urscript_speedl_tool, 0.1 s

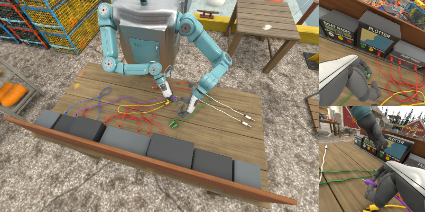R 71 764 516, 46 89 4, 7 0 -100, 1, tips 18 34 106, 19 57 108, 7 44 63. L 75 691 401, -80 56 22, -17 -56 81, 14, tips 17 -26 107, 17 -67 108, 7 -43 74. Base. Camera 1672, -2 86 51, 100 3 0

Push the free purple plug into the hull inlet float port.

speedl(in_tool([0.000, 0.000, 0.000, 0.00, 0.00, 0.00]), a=5) # right
rq_move(255) # right
set_thumb([0.000, 0.000, 0.000]) # right
set_index([0.000, 0.000, 0.000]) # right
set_middle([0.000, 0.000, 0.000]) # right
speedl(in_tool([0.000, 0.000, 0.000, 0.00, 0.00, 0.00]), a=5) # left
rq_move(217) # left
set_thumb([0.000, 0.000, 0.000]) # left
set_index([0.000, 0.000, 0.000]) # left
set_middle([0.000, 0.000, 0.000]) # left
set_base([-0.010, -0.209, 0.00])
